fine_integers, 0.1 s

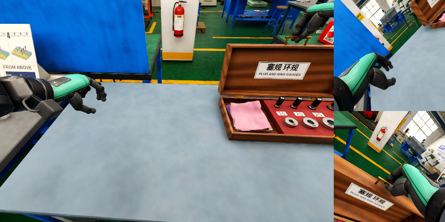R 748 -425 255, 25 1 -97, 97 0 25, 0, tips 15 41 123, 23 51 125, 5 50 124, -10 41 57, -21 41 52. L 467 244 152, 33 -11 -94, -89 31 -34, 29, tips 15 -25 124, 24 -69 125, 6 -69 125, -10 -41 66, -22 -40 59. Base. Head 4 36. Camera 151 6 442, 71 6 -70, 7 -100 -1
74845,-42541,25474,20867,21000,2762,0,1527,4068,12308,2253,5113,12525,545,5040,12368,-969,4131,5730,-2145,4078,5223,46666,24367,15249,-16773,23703,-4106,2890,1530,-2477,12428,2401,-6868,12504,605,-6865,12548,-1007,-4070,6597,-2185,-3958,5916,0,0,0,706,6275

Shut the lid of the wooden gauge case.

73956,-42603,26036,20783,20927,2906,0,1749,6072,11392,2019,3969,12022,518,4397,12015,-972,4186,5666,-2112,4085,5214,46564,24382,15291,-16766,23693,-4114,2883,1524,-2447,12457,2399,-6874,12502,603,-6860,12551,-1009,-4073,6613,-2141,-3966,5869,1,12,0,703,6271
